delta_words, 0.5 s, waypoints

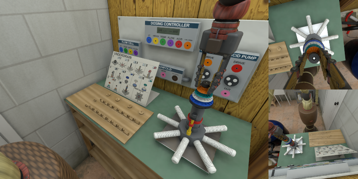R 250 250 393, 0 100 0, 65 0 -76, 38. Base. Camera 571, -2 56 83, 100 3 0

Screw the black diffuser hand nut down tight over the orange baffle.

R right 1 up 31 near 1 ccw 31 open 1 B500500500
